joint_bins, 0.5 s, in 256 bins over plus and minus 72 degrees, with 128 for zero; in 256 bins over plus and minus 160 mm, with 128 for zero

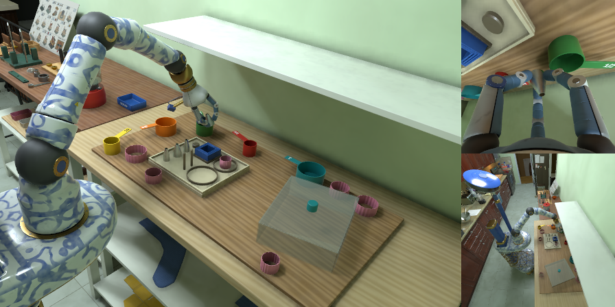R joints -22 38 -11 85 -21 38 -1, 671 75 953, 41 -24 -88, 81 53 23, 23, tips 0 -20 146, 16 9 146, -18 10 146. Torso joints 517. Base. Camera -218 -804 1585, 65 55 -52, 68 -73 6

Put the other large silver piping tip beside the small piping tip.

162 117 155 146 154 129 85 15 128 128 128 128 128 128 128 128 128 128 128 128 128
